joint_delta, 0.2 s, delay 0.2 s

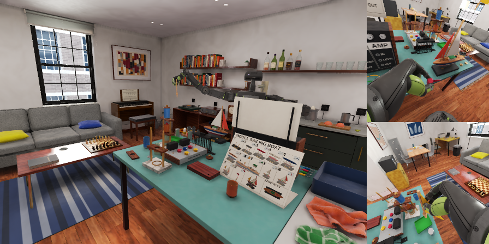R joints 109 58 -20 34 40 -87 30, 497 -691 1335, 61 40 -69, 54 -84 -1, 0, tips 16 42 124, 21 54 124, 3 53 122, -10 40 66, -21 39 60. L joints 70 59 -80 121 96 -35 38, 380 44 1011, -37 -62 -69, -87 49 1, 3, tips 15 -35 124, 16 -60 125, 7 -45 62, -10 -43 56, -22 -42 51. Torso joints 444. Base. Camera 2138 198 1404, -87 -43 -24, -45 89 3

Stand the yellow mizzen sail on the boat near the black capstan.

R506501499487499505492500t501519492i499491496m501492496r500500500l500499500 L504495498503487500515497t501488496i502511496m500500500r500500500l501501500 B500501500
